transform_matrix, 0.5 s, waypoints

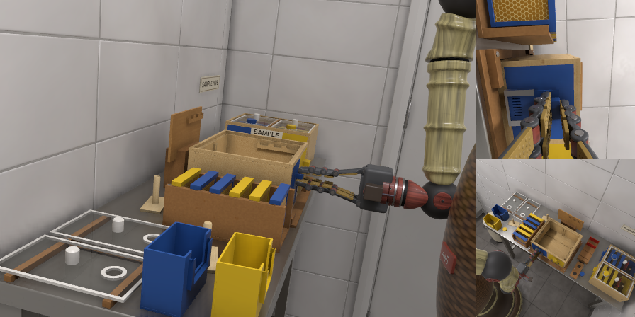R 418 -315 86, 99 -15 -1, 1 0 100, 11. Base. Camera 444 682 349, 13 -96 -24, -98 -15 11
matrix: 0.152 0.014 0.988 0.418 0.988 0.000 -0.152 -0.315 -0.002 1.000 -0.014 0.086; gripper: 0.011
base: 0.000 0.000 0.000

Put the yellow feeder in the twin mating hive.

matrix: 0.154 0.022 0.988 0.417 0.988 -0.001 -0.154 -0.315 -0.002 1.000 -0.021 0.085; gripper: 0.026
